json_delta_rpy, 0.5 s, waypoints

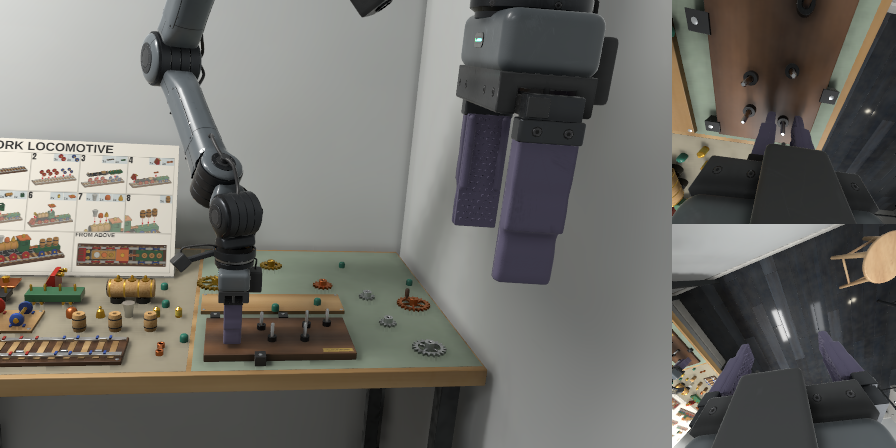R 303 -438 415, 0 0 -100, 0 -100 0, 94. L 71 175 32, 0 0 -100, 14 -99 0, 24. Base. Camera 192 -791 514, 4 96 -28, 100 -2 7

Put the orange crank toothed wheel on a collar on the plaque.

{"right": {"position": {"x": 0.0, "y": 0.2, "z": 0.0}}, "left": {"position": {"x": 16.9, "y": 12.9, "z": 41.7}, "rotation": {"roll": -0.1, "pitch": -0.5, "yaw": -2.5}}}
